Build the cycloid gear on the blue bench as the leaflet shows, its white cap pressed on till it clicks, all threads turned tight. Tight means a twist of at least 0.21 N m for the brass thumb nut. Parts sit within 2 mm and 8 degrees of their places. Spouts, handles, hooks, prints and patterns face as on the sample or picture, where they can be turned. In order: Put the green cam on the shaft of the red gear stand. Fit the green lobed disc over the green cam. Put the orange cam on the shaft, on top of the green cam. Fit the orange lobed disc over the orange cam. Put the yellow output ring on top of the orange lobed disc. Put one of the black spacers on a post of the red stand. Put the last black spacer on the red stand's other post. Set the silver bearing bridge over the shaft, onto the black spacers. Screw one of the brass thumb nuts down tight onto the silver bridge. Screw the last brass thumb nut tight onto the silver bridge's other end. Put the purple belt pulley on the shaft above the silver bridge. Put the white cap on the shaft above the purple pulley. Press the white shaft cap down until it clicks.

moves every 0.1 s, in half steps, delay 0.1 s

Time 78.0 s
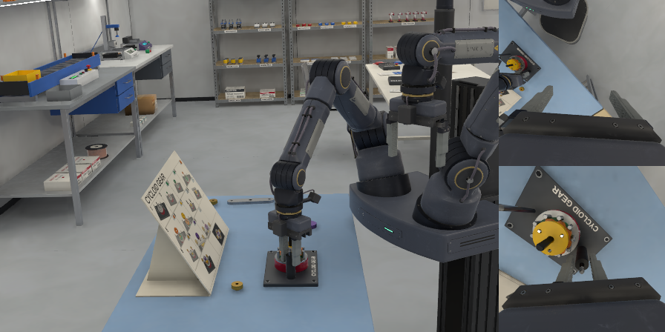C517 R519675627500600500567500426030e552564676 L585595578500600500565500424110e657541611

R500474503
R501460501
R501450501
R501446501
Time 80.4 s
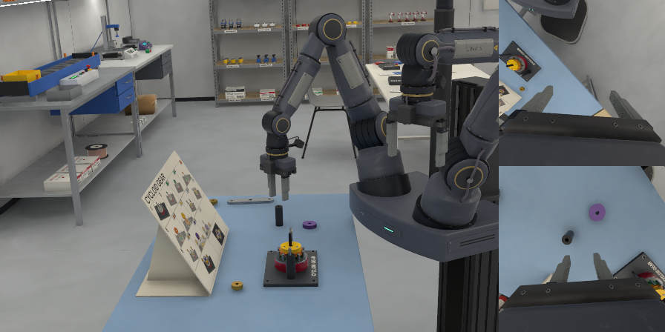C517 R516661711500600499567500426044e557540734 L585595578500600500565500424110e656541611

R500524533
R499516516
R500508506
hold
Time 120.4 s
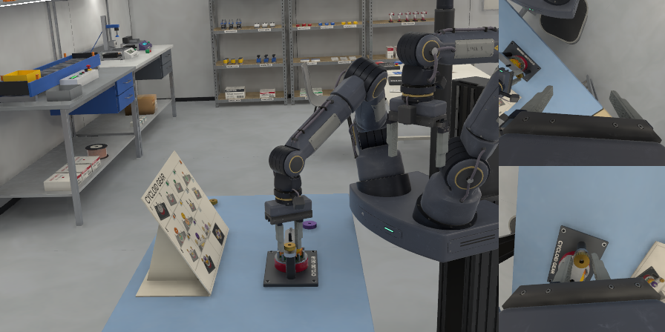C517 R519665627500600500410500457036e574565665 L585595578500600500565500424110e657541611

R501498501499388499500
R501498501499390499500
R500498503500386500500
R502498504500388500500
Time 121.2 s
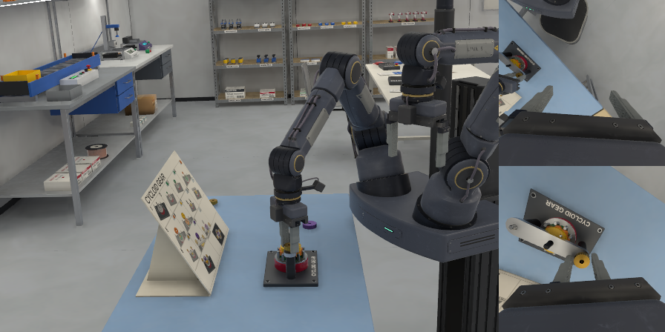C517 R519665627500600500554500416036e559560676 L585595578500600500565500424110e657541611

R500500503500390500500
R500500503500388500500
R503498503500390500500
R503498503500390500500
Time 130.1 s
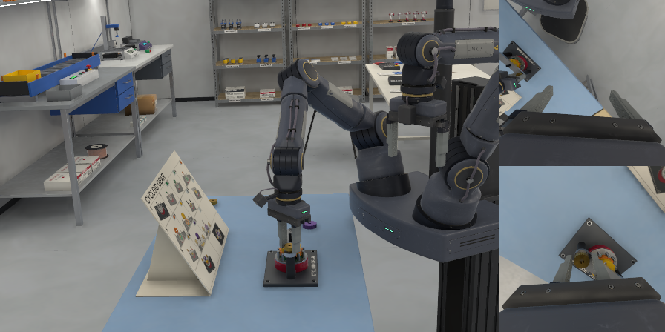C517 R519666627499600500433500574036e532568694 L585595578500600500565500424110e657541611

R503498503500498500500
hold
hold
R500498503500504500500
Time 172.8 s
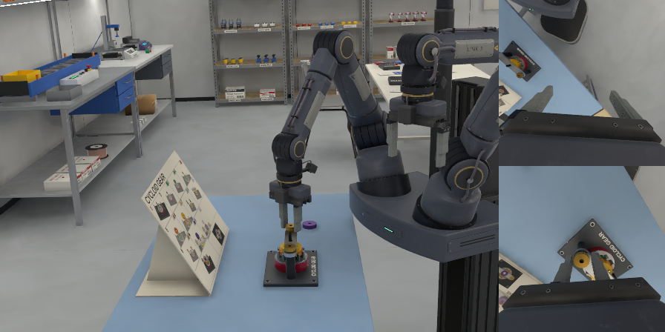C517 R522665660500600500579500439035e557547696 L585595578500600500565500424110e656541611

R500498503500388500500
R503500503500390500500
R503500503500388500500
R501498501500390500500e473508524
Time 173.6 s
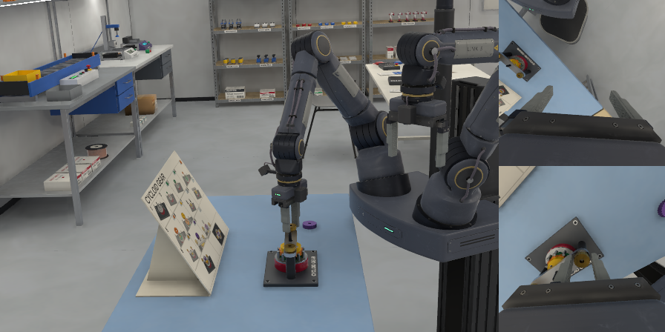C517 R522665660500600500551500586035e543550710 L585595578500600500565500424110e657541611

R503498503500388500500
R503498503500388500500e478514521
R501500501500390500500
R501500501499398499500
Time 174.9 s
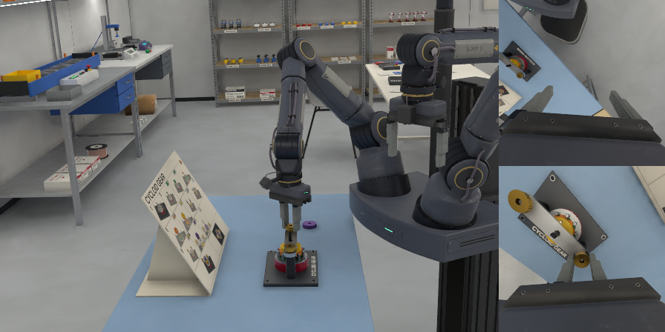C517 R522665660500600500427500568028e533556719 L585595578500600500565500424110e657541611

R501498501500564500500
R501498501500592500500
R501498501500608500500
R501498501500610500500
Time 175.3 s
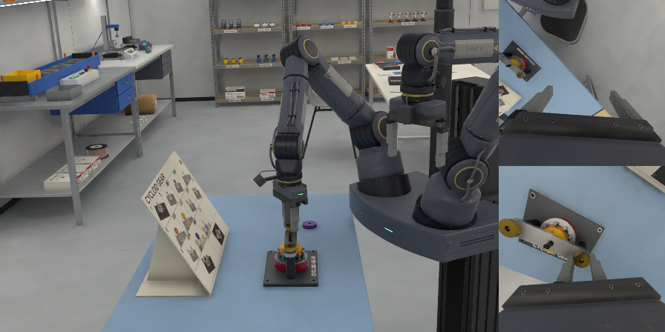C517 R522665660500600500455500590028e536554716 L585595578500600500565500424110e656541611

R501498501500612500500e530482470
R501498501500612500500
R501498501500614500500
R501498501500610500500
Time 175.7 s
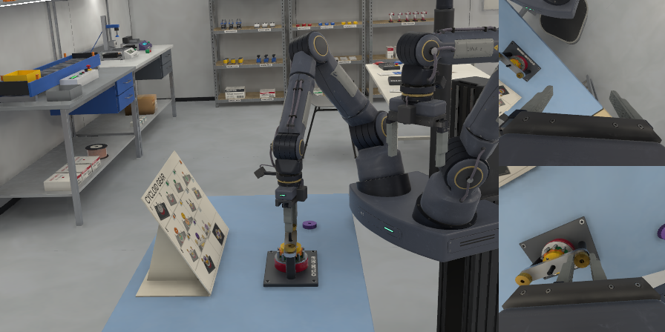C517 R522665660500600500546500589028e542550711 L585595578500600500565500424110e656541611

R500498503500612500500
R500498503500614500500
R500498503500614500500
R500498503500612500500e535494465
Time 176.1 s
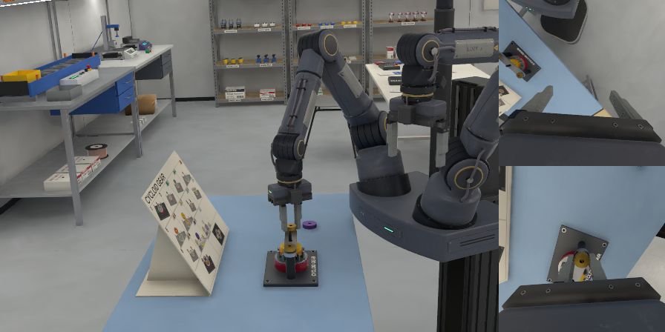C517 R522666660500600500597500525028e548548705 L585595578500600500565500424110e656541611

R501498501501610499500
R501498501501612499500
R501498501500610500500
R501498501500612500500
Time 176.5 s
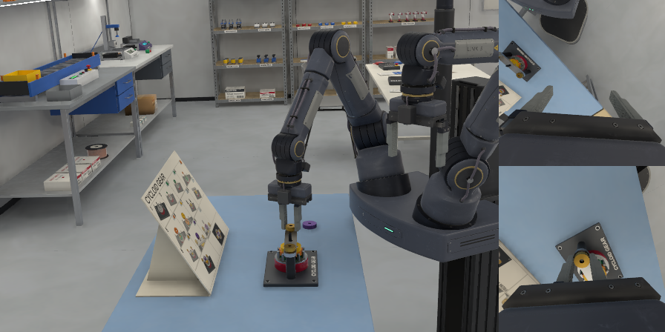C517 R522666660500600500588500453028e556547698 L585595578500600500565500424110e656541611

R500498503500612500500
R500498503501614501500
R500498503501612501500
R501498501501612501500e541510459
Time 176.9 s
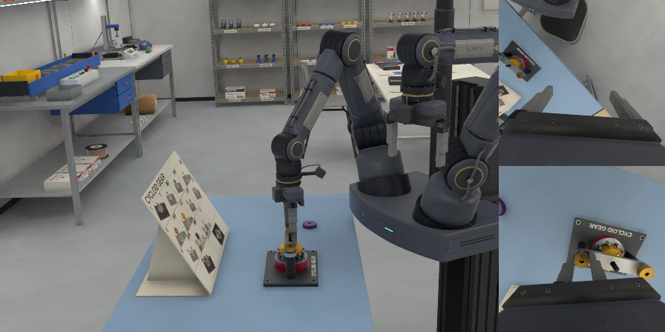C517 R522666660501600500523500403028e563548691 L585595578500600500565500424110e656541611

R501500501500614500500
R501500501500612500500
R501498501501610501500
R501498501501612501500
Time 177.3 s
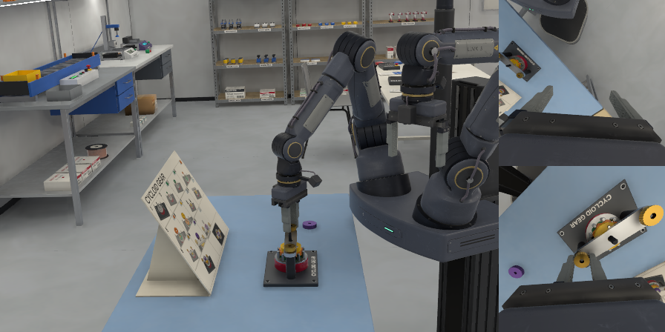C517 R522666660500600500442500419028e570550683 L585595578500600500565500424110e656541611

R501498501500598500500e535522462
R501498501499578501500
R501498501499550501500
R501498501500520500500
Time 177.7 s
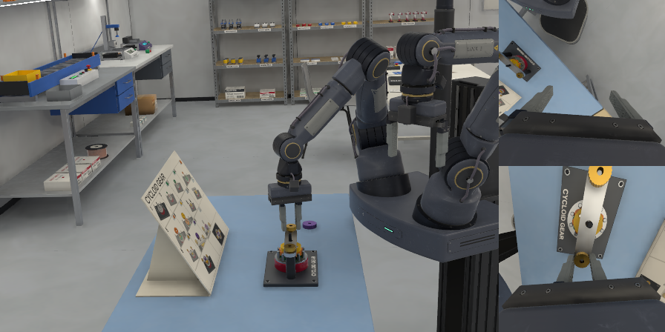C517 R522666660500600500401500488028e578554675 L585595578500600500565500424110e656541611

hold
hold
R501498501500498500510
R501498501500498500508
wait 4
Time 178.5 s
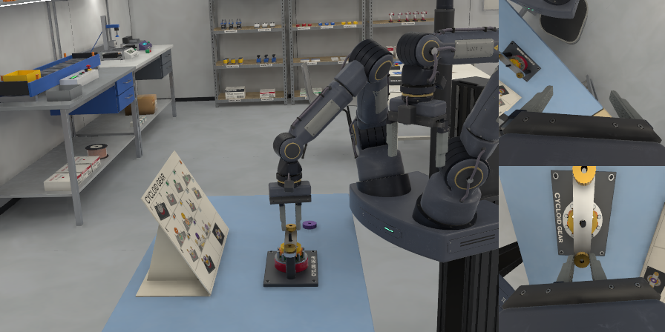C517 R522666660500600500400500497028e579555674 L585595578500600500565500424110e656541611

hold
R502500504
R502500504500496500500
R502500504500476500500
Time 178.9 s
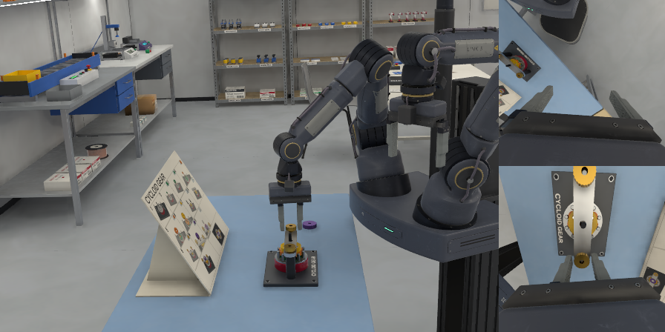C517 R522666660500600500400500497036e579555674 L585595578500600500565500424110e656541611

R502500504500450500500
R500498503500420500500
R500498503500398500500
R502498504499390499500
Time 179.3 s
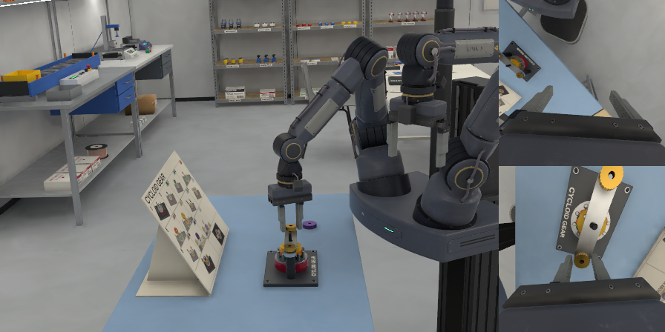C517 R522666660500600501408500462036e575553677 L585595578500600500565500424110e656541611

R502498504499388499500
R500498503500386500500
R501500501500388500500
R501500501500386500500
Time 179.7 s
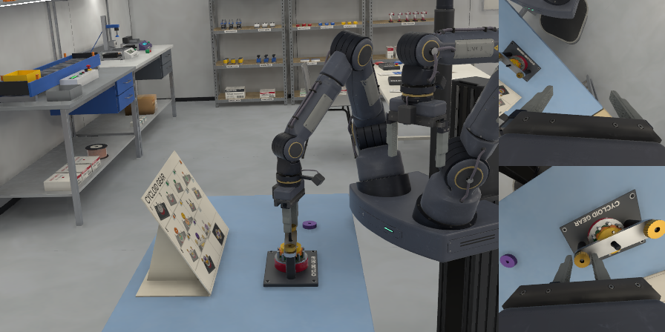C517 R522666660500600500467501406036e567549686 L585595578500600500565500424110e656541611

R500498503500388500500e470494532
R500498503500386500500
R501498501500386500500
R501498501499388499500
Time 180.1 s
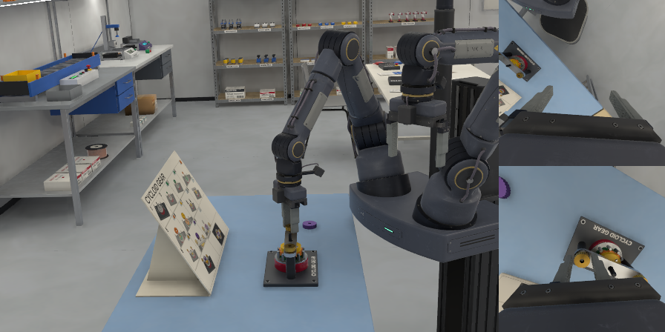C517 R522666660500600501550501413036e560547694 L585595578500600500565500424110e656541611

R503500503499386499500
R502500504500388500500
R501498501500388500500
R501498501500388500500e471506525
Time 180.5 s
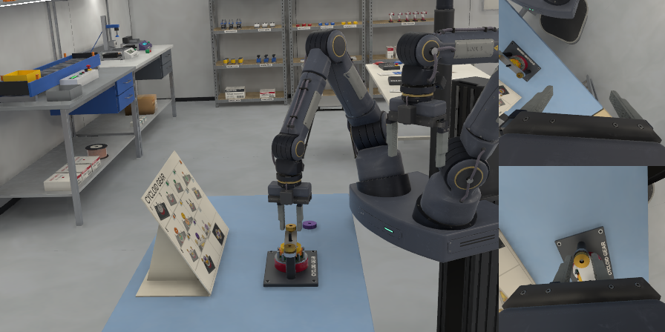C517 R522666660500600500598500481036e552548702 L585595578500600500565500424110e656541611

R500498503500388500500
R503500503500386500500
R501500501500386500500
R500500503500386500500
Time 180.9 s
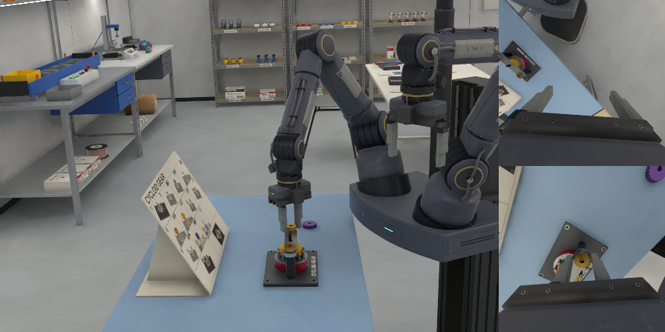C517 R522666660500600500585500552036e545549708 L585595578500600500565500424110e657541611

R500498503499392499500
R503498503499410499500
R501498501500436500482
R501500501500466500500
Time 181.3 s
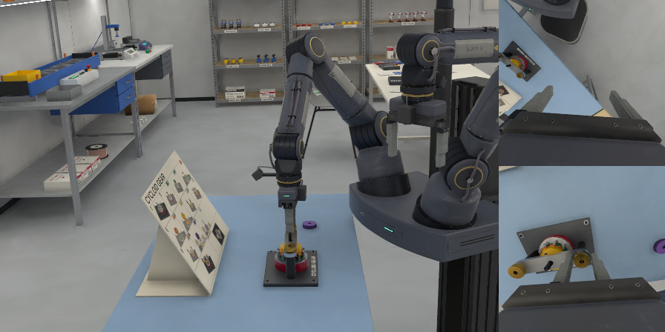C517 R522666660500600500519500598036e539552713 L585595578500600500565500424110e657541611

Re503498497
hold
R501500501499504501500
R501500501499524501500
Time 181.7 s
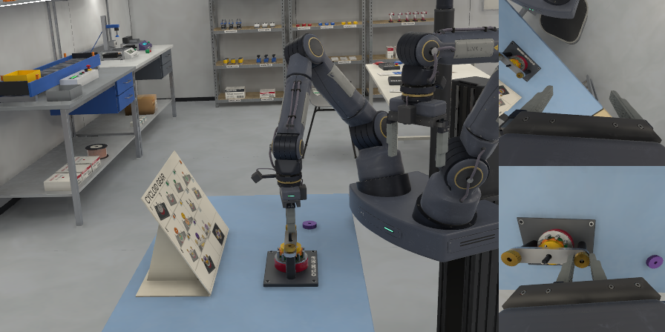C517 R522666660500600500497500600028e539553714 L585595578500600500565500424110e657541611

R501500501500552500500
R501500501500582500500
R501500501500606500500
R501500501500614500500
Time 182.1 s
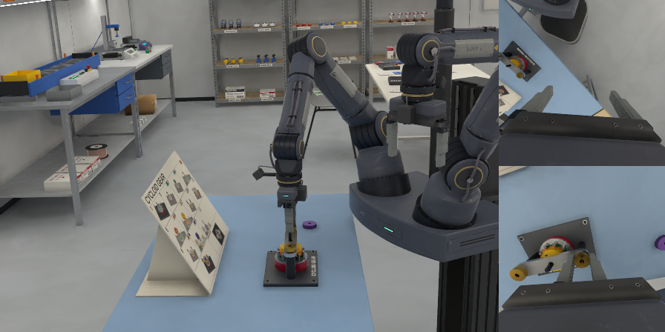C517 R522666660500600500533500594028e541551711 L585595578500600500565500424110e657541611

R501500501500616500500
R501500501500616500500
R501500501500618500500
R501500501500616500500e537492463
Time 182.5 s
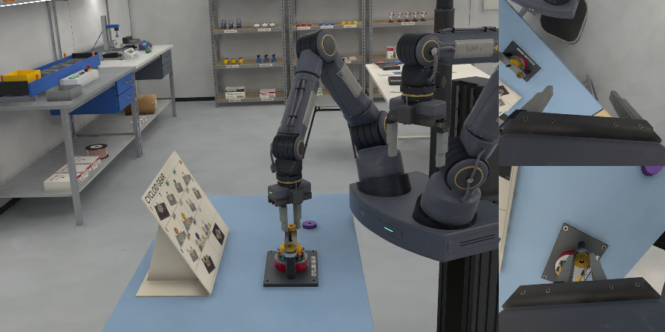C517 R522666660500600500593500536028e547549706 L585595578500600500565500424110e656541611

R501500501500620500500
R501500501500616500500
R501500501500618500500
R501500501500618500500
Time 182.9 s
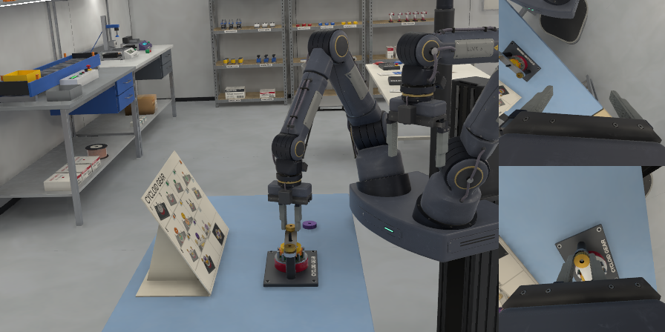C517 R522666660500600500587500451028e555547698 L585595578500600500565500424110e656541611

R501500501500620500500
R500500503500618500500
R500500503500614500500
R500500503500592500500
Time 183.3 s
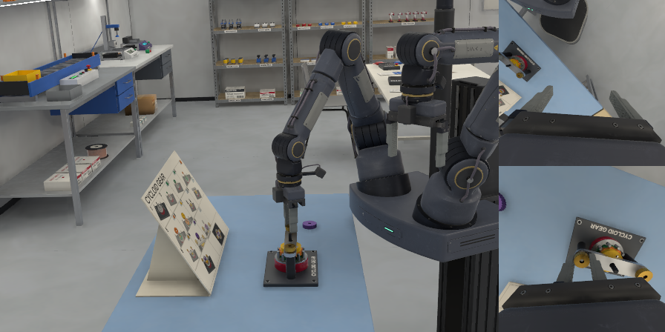C517 R522666660500600500528500404028e562547691 L585595578500600500565500424110e656541611

R500500503500568500500
R501500501500538500500
R501498501500514500500
R501498501500504500500
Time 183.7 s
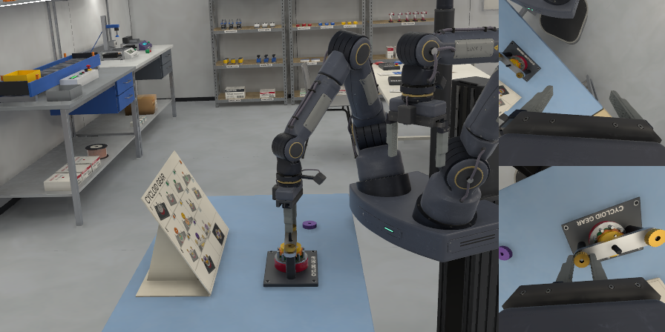C517 R522666660500600500467500406029e567549686 L585595578500600500565500424110e656541611

hold
R501498501500508500500
R501498501500540500500
R501498501500568500500e527510473
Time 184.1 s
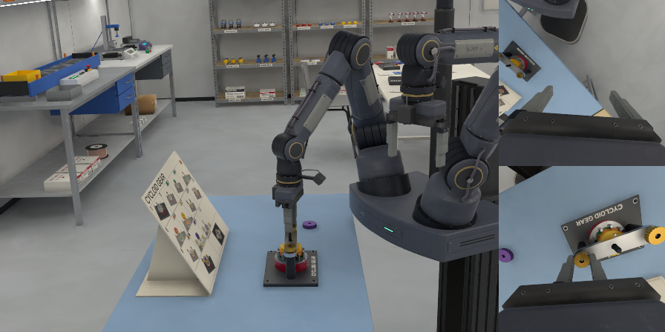C517 R522666660500600500464500407029e567549686 L585595578500600500565500424110e656541611

R501500501500552500500
hold
R500500503500504500500
hold
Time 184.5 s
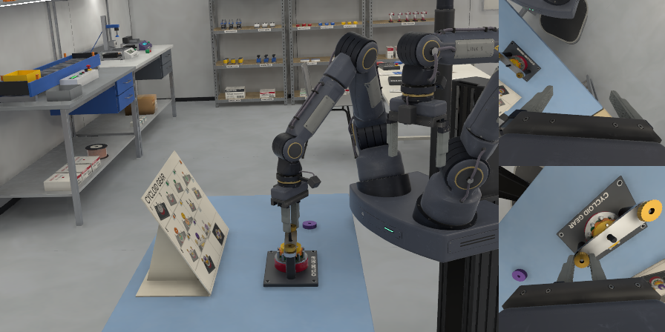C517 R522666660500600500437500423027e570550682 L585595578500600500565500424110e656541611

R500500503500502500511
hold
hold
hold
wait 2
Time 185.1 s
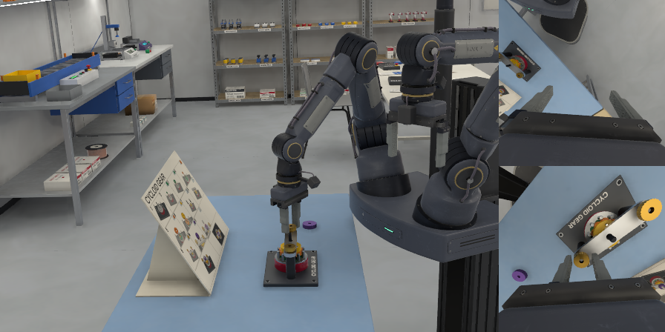C517 R522666660500600500436500423038e570550682 L585595578500600500565500424110e656541611

hold
hold
R501488501
R501476501
R502464504
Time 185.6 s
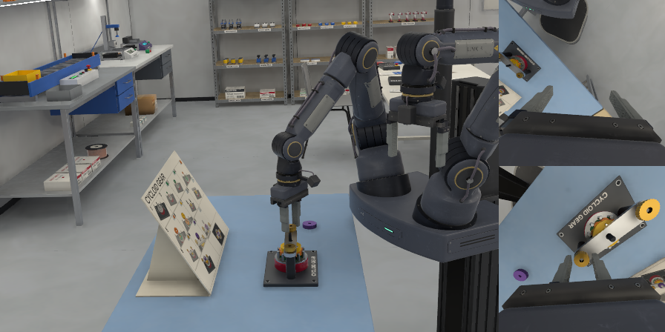C517 R522664660500600500436501423038e571550683 L585595578500600500565500424110e656541611

R503456508500498500500
R507462522500492500500
R511474538500484500526
R516488550500478500500
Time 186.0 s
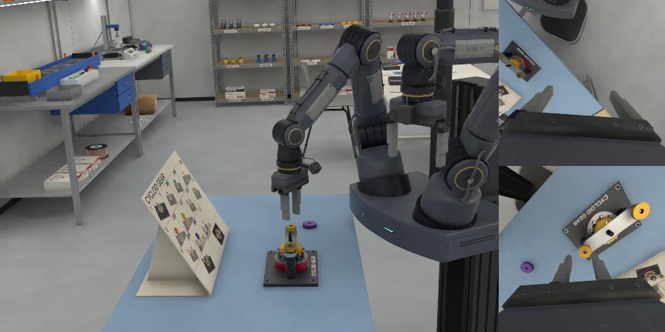C517 R523656663500600500439501421038e574546688 L585595578500600500565500424110e656541611

R518498560500472500500
R523508573500466500500
R528516588499460501500
R531522599500454500500
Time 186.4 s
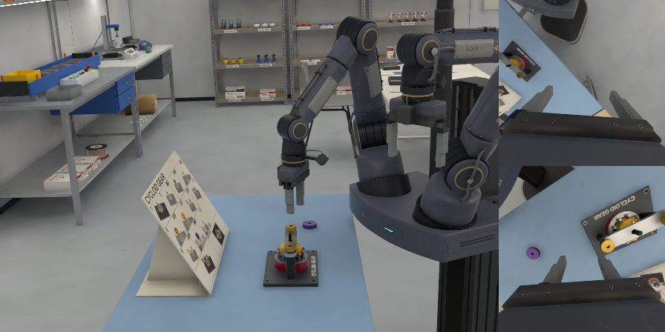C517 R526656674500600500455500411060e574540698 L585595578500600500565500424110e656541611

R533524603500452500500
R534528608500450500500
R533530606500450500500
R528538594501456501500
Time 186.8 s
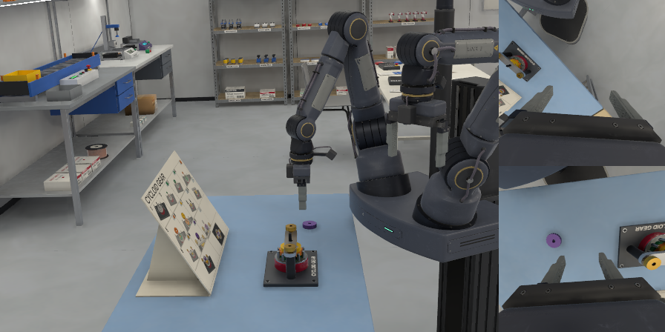C517 R534663699500600499495499400064e570537715 L585595578500600500565500424110e656541611

R526548581503464500500
R519556559501474499500
R513556539500482500500
R507546522501490501500
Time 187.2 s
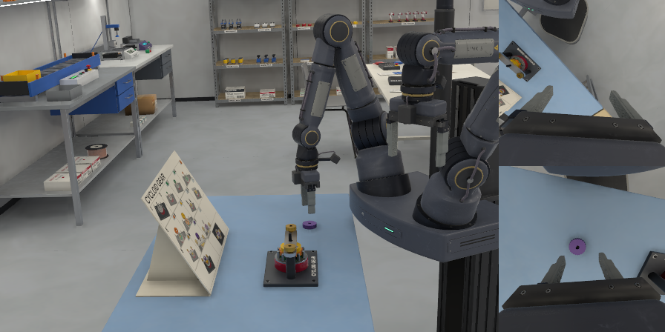C517 R539674714500600499519499402064e560539722 L585595578500600500565500424110e656541611

R505534510500496500500
R503520503500498500500
R500510503
hold
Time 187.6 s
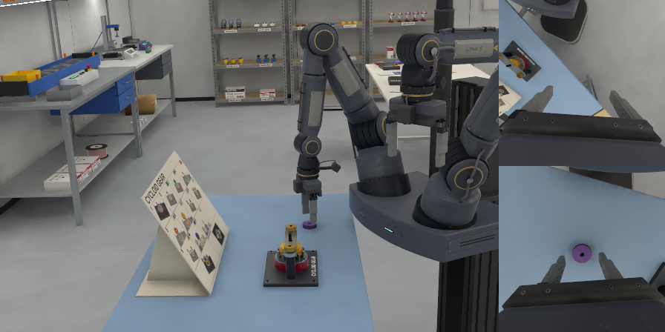C517 R539680716500600500523500403064e550544720 L585595578500600500565500424110e656541611

hold
hold
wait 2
R501508501
R503518500500502500500
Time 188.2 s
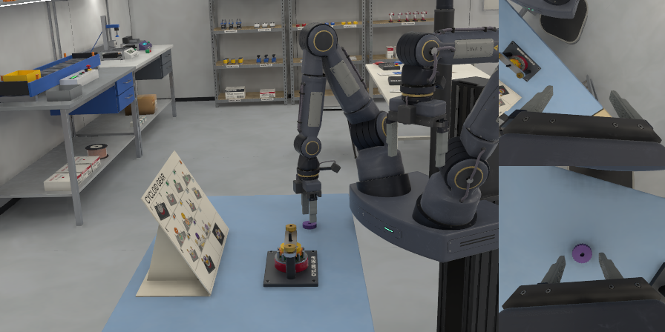C517 R539681716500600500523500403064e549544720 L585595578500600500565500424110e656541611

R503526500
R501528501
R501520501
R501510501
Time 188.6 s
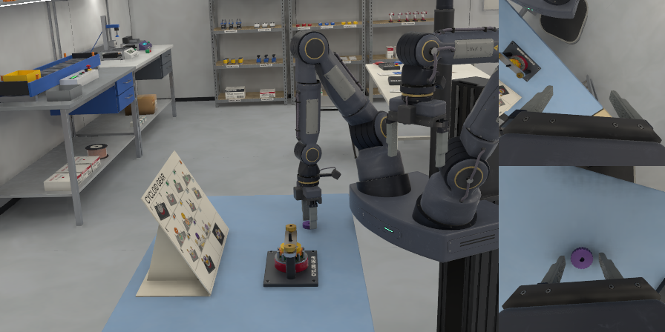C517 R539686716500600500522500402064e542549717 L585595578500600500565500424110e656541611

hold
hold
R501498501500500500475
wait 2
R501500501
